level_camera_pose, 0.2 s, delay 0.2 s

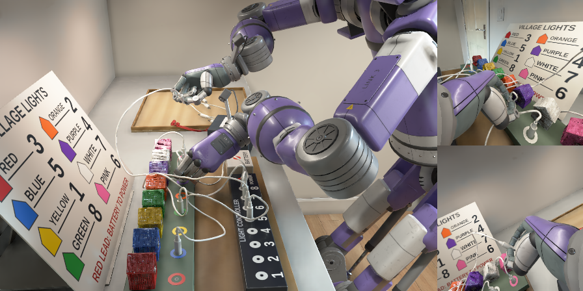R -91 302 933, -44 58 -69, -84 0 54, 0, tips 18 36 106, 19 55 107, 7 45 62, -11 43 55. L -88 408 775, -64 74 18, 39 11 91, 0, tips 23 -36 105, 19 -56 108, 7 -45 62, -10 -43 56. Base. Camera 465, -1 40 92, 100 1 0
R477575483456558431416500554000t500500500i500500500m500500500r500500500 L478602444436574518539511591000t500500500i500500500m500500500r500500500 B500500500

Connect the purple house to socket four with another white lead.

Rt502517491i505481484 Lt496501500i500497498m500501506r500501507
